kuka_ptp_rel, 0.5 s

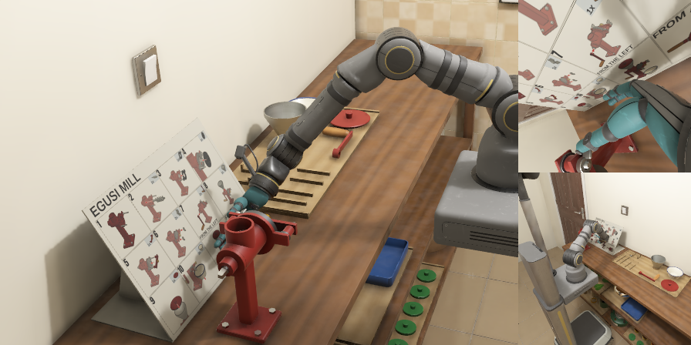R joints -18 55 2 83 90 41 24, 556 347 129, 1 100 1, 41 0 -91, 76, tips 16 -5 105, 18 83 105, 3 84 105. Torso joints 584. Base. Camera -59 1409 909, 39 -79 -47, -91 -41 -8

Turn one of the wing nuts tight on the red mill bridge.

PTP_REL {A1 0.39, A2 -0.08, A3 1.00, A4 2.22, A5 2.20, A6 -0.69, A7 -3.38}
GRIP(70.7)
SET_thumb({thumb_x -3.6, thumb_y -0.9, thumb_z -1.7})
